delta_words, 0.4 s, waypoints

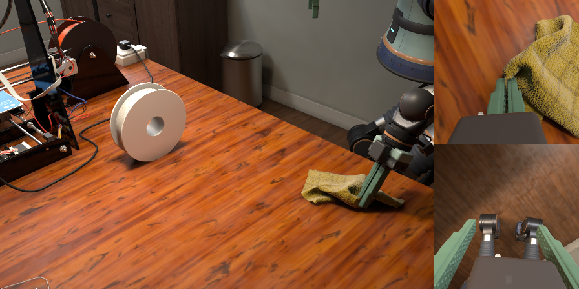R 273 496 1564, 0 100 0, 3 0 100, 80. L 282 695 873, -42 89 -18, -37 1 93, 2. Camera 1475, -2 53 85, 100 4 0

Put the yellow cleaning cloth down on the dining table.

R right 0 L left 48 away 36 tipaway 0 close 2
